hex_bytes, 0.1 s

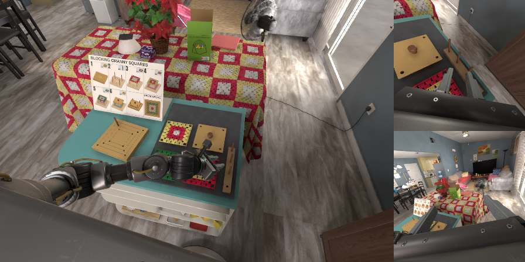R 520 182 210, -25 7 97, 96 -6 26, 110. L 86 667 363, 64 65 42, 55 0 -83, 31. Base. Camera 1584, 0 79 62, 100 0 0

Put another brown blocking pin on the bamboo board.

80080080080080080000081A86F8347E37FC824B8F800800800
